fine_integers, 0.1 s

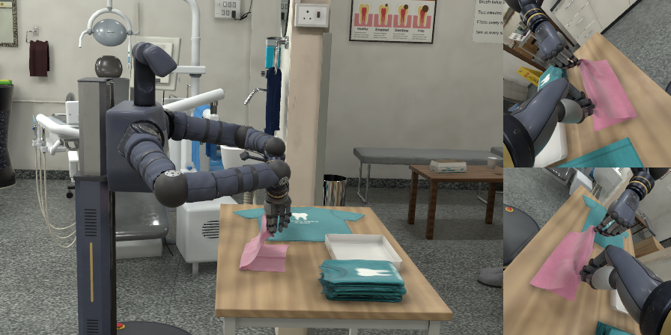R 469 -274 123, 0 0 -100, 8 100 0, 0, tips 14 45 124, 22 53 126, 5 48 124, -13 47 121, -28 49 109. L 474 -94 123, 0 -1 -100, -4 100 -1, 0, tips 13 -43 124, 22 -51 126, 3 -45 124, -13 -47 122, -27 -49 110. Base. Camera 378 -2135 705, 1 98 -21, 100 -1 3
46927,-27415,12291,1245,31380,38,0,1439,4528,12405,2221,5297,12648,512,4772,12442,-1259,4687,12141,-2806,4896,10908,47359,-9438,12259,-628,31372,-87,0,1325,-4299,12418,2184,-5077,12583,281,-4512,12422,-1262,-4698,12172,-2736,-4940,10959,0,0,0

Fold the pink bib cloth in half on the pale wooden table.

45004,-27450,14373,1244,31409,50,0,1978,8020,10461,1847,2810,11445,505,4004,12021,-1253,4705,12108,-2797,4893,10908,45307,-9419,14344,-629,31398,-89,0,2017,-7840,10431,1849,-2859,11500,458,-3852,12000,-1259,-4748,12170,-2742,-4933,10959,0,-1,0
